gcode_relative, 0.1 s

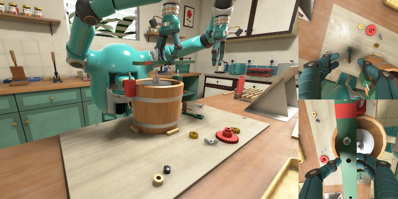R 461 125 297, 0 -2 -100, -96 -28 1, 34, tips 0 -25 145, 12 26 146, -12 26 146. L 452 371 285, 1 0 -100, 58 -82 1, 45, tips 0 32 145, 12 -30 147, -12 -31 147. Base. Camera 967 -123 296, -91 31 -28, 33 95 0

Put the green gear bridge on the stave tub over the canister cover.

T1 G91 G1 X-7.5 Y-6.6 Z-2.6 A-0.1 B-0.5 C0.5 S19.2
